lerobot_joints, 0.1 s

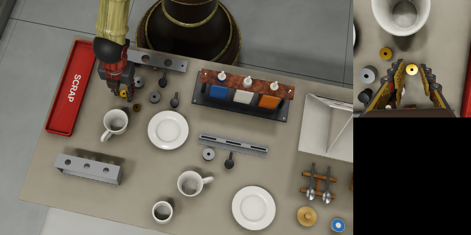R joints -14 36 32 80 0 32 -8, 626 154 28, -1 0 -100, 38 -93 0, 31. Torso joints 255. Camera 965 582 1221, -29 -19 -94, -57 82 0
{"j1.pos": -14.4, "j2.pos": 35.8, "j3.pos": 31.5, "j4.pos": 80.1, "j5.pos": 0.3, "j6.pos": 32.5, "j7.pos": -8.1, "grip.pos": 24, "t1.pos": 255.2}

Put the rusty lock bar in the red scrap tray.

{"j1.pos": -14.4, "j2.pos": 35.8, "j3.pos": 31.5, "j4.pos": 80.2, "j5.pos": 0.3, "j6.pos": 32.4, "j7.pos": -8.2, "grip.pos": 28, "t1.pos": 255.3}
